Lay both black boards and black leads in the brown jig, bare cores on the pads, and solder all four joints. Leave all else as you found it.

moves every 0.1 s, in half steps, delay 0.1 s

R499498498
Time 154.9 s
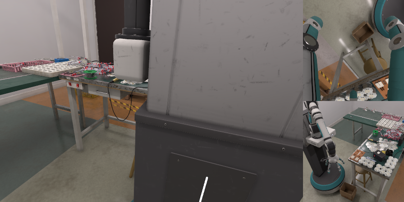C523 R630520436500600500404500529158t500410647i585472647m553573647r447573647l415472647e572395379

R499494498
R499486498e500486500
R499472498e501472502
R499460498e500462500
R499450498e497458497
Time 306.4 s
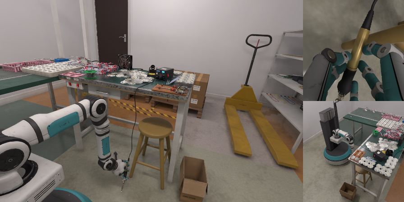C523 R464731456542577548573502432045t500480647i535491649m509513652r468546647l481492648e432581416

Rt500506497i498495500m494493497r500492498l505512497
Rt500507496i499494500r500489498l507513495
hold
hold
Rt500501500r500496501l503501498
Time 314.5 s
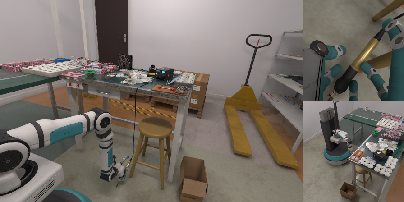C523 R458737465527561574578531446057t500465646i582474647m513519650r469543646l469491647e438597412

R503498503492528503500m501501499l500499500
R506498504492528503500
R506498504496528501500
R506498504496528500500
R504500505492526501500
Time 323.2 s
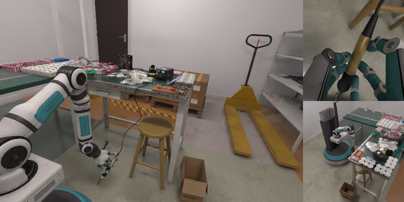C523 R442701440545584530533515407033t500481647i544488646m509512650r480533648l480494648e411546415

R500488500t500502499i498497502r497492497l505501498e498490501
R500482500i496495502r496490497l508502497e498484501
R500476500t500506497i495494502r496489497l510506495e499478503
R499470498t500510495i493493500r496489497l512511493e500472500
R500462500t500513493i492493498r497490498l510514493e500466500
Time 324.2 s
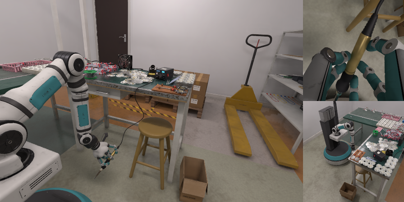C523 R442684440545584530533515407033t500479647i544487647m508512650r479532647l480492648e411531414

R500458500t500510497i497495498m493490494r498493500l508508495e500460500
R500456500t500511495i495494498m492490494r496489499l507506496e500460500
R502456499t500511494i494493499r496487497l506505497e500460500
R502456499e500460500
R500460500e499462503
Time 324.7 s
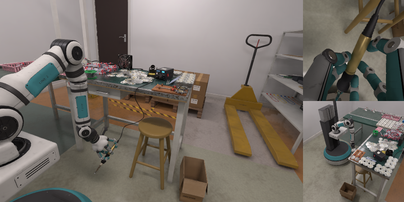C523 R442672440545584530533515407032t500480648i544487645m508512650r479532648l480492648e411519414

R499458498e499462503
R499456498e498458501
R501456497e500460500
R502456499e500458500
R500458500e498460501
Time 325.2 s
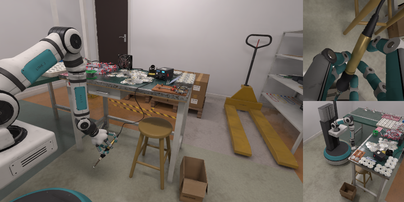C523 R442661440545584530533515407032t500480648i544487646m508512650r479531647l480492648e411507414

R500458500e498462501
R499460498e499462503
R501456497e500458500
R502456499e500460500
R500454500e498458501
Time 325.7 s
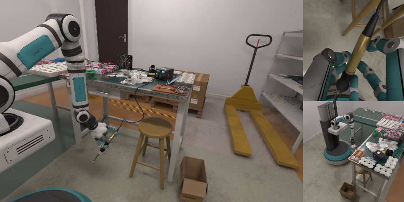C523 R442649440545584530533515407032t500480648i544487646m508512650r479531647l480492648e411496414

R500456500e499460503
R499456498e498458501
R501458497e500460500
R501456497e500458500
R502454499e500458500
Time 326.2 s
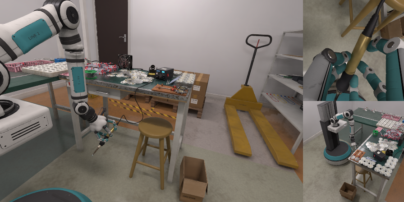C523 R442638440545584530533515407032t500480648i544487646m508512650r479531647l480492648e411484414

R500454500e498458501
R499456498e498458501
R499456498e498458501
R501456497e500460500
R502458499e501462502
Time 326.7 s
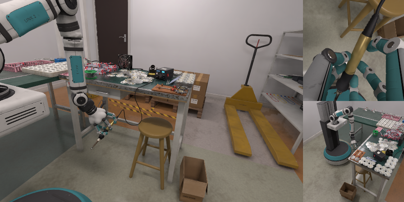C523 R442626440545584530533515407032t500480648i544487646m508512650r479531647l480492648e411472414

R502456499e498458501
R500456500e498460501
R499456498e498460501
R499456498e498460501
R501458497e500460500
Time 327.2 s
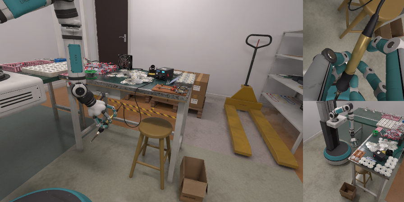C523 R442614440545584530533515407032t500480648i544487646m508512650r479531647l480492648e411461414

R501460497e501462502
R501460497e499464503
R500464500e500466504
R500470500e500472506
R501476497e500478504
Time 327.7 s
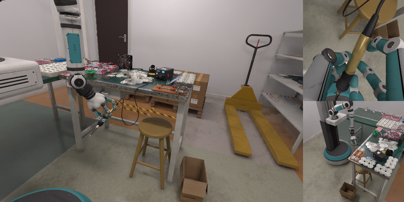C523 R442604440545584530533515407032t500480648i544487646m508512650r479531647l480492648e411450414

R501480497e500484500
hold
R500492500
hold
R501496497
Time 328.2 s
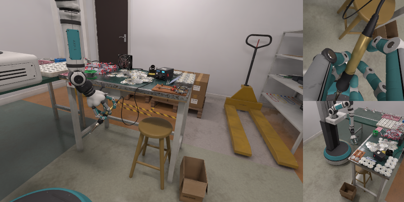C523 R442601440545584530533515407032t500480648i544487646m508512650r479531647l480492648e411447415

hold
hold
hold
R499496498
R499488498e499492503
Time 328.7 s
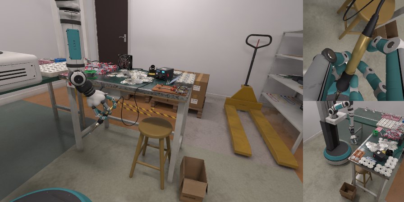C523 R442601440545584530533515407032t500480648i544487646m508512650r479531647l480492648e411447414

R500478500e499480503
R502468499e499470503
R501458497e500462500
R501448497e499452498
R499442498e496446495
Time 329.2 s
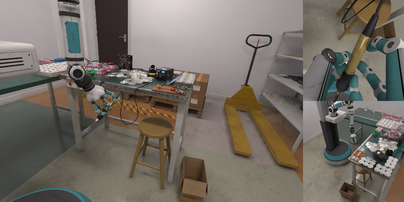C523 R442593440545584530533515407032t500480648i544487646m508512650r479531647l480492648e411440415

R499448498e497452497
R501456497e500460500
R502456499e500458500
R502454499e500456500
R501454497e498458501
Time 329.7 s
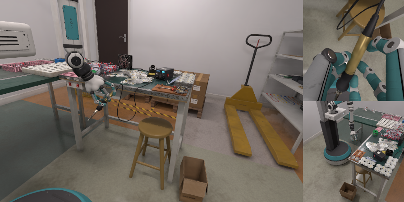C523 R442580440545584530533515407032t500480648i544487646m508512650r479531647l480492648e411426414

R501456497e498458501
R499458498e499462503
R499456498e498458501
R501456497e498458501
R501458497e500460500
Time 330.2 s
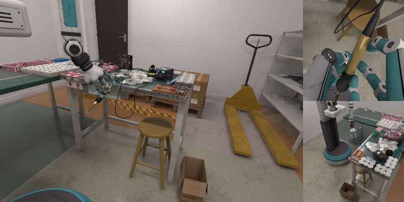C523 R441568440545584530533515407032t500480648i544487646m508512650r479531647l480492648e411415414

R502458499e498460501
R501458497e498460501
R501456497e498460501
R499458498e499462503
R499462498e500464504
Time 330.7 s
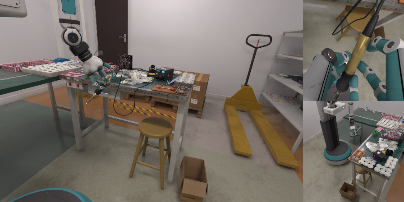C523 R442556440545584530533515407032t500480648i544487646m508512650r479531647l480492648e411403414

R501470497e501472508
R501478497e501480504
hold
hold
hold
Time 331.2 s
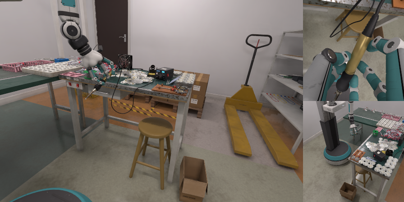C523 R441551440545585529533515407032t500480648i544487646m508512650r479531647l480492648e411397415

hold
hold
hold
hold
hold
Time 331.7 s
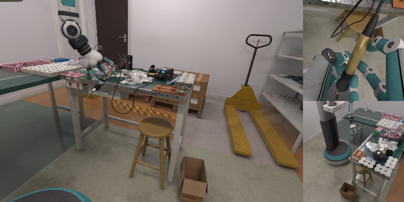C523 R441551440545584530533515407032t500480648i544487646m508512650r479531647l480492648e411397415

hold
R489500510499488503500
R477500524496474506500
R471500526494470507500
R472500523492470507500
R472500521492468507500
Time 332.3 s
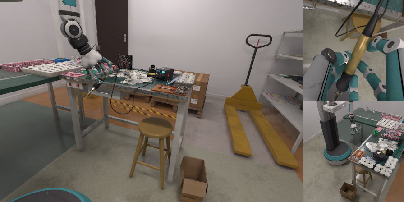C523 R437552445537587533546514412032t500480648i544487646m508512650r479531647l480492648e411396414

R473500519494468507500
R475500513493470505500
R477498513491470505500
R476496511491468503500
R479496508492468503500
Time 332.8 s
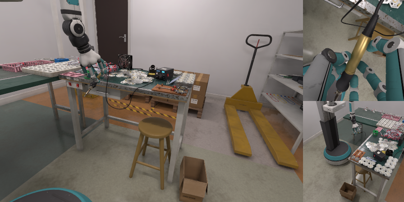C523 R429552450523591535569510429032t500480648i544487646m508512650r479531647l480492648e410395414

R481498505492470503500
R482496504490470502500
R484496504489468500500
R487496500491470499500
R492496496490470497500
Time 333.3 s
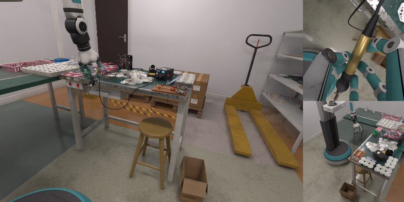C523 R423552452512594531587505452032t500480648i544487646m508512650r479531647l480491648e410393413

R496494495488470496500
R499494496488470496500
R499494496490470495500
R500492496490470495500
R499492496490470497500
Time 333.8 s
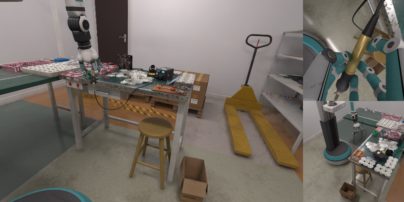C523 R422551451508597524598497479032t500480648i544487646m508512650r479531647l480491648e410392412

R498492494490470497500
R497492492489470498500
R498492494489470498500
R498492494491470499500
R496490495491468499500
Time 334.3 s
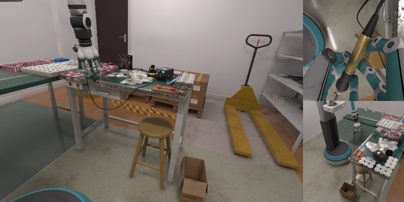C523 R421550450505599516599493508032t500480648i544487646m508512650r479531647l480491648e409390412

R494490496492468501500
R494490496492470501500
R496488495490470502500
R494488496491468503500
R494488496492468503500
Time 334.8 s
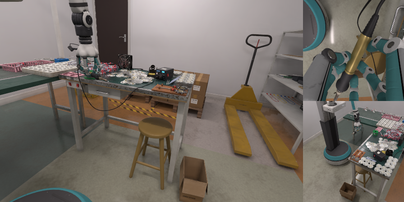C523 R419548449502600508593495538032t500480648i544487646m508512650r479531647l480491648e408389411

R493488494493468505500
R492488495493468505500
R492486496493468505500
R490486497494468507500
R490486497496468506500
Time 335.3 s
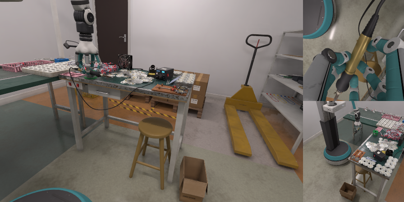C523 R417545448496600501576502564032t500480648i544487646m508512650r479531647l480491648e408388410

R490486497496468508500
R490484497495468508500
R490484497495468508500
R489482498497468510500
R488482496498468511500
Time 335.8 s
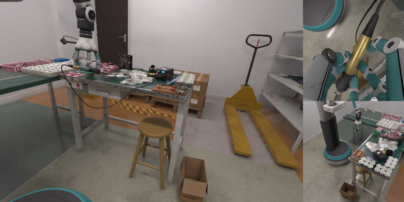C523 R414541448490599494553510584032t500480648i544487646m508512650r479531647l480491648e408387409

R488482496498468511500
R489482498500468511500
R487482499500468511500
R487482499500468513500
R487480499500468513500
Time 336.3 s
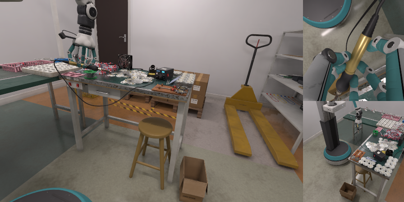C523 R410537447483598488523515596032t500480648i544487646m508512650r479531647l480491648e407385408

R489480498500472513500
R493486498501482508500
hold
hold
hold
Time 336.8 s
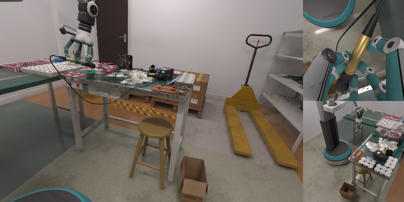C523 R407533447478596485501516599032t500480648i544487646m508512650r479531647l480491648e407384408

hold
hold
R502500495
hold
hold
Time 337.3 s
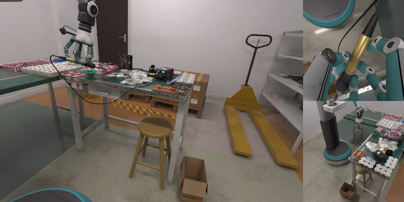C523 R407533447477596485502516599032t500480648i544487646m508512650r479531647l480491648e407384408

hold
hold
hold
hold
hold
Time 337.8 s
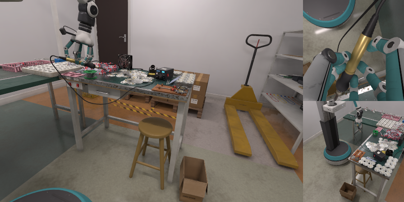C523 R407533447477596485502516599032t500480648i544487646m508512650r479531647l480491648e407384408

B501500500
B506500500
B514500500
B522500499
B529501499
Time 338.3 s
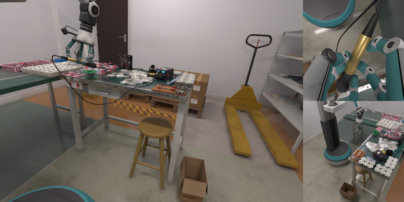C523 R408533450478596485502516599032t500480648i544487646m508512650r479531647l480491648e408385410

B535501499
B540500499
B544500499
B546501499
B547501499
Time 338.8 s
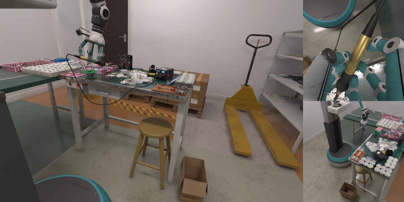C523 R416533471477596485502516599032t500480648i544487646m508512650r479531647l480491648e415385429

B547501499
B546501499
B544500499
B540500499
B535501499
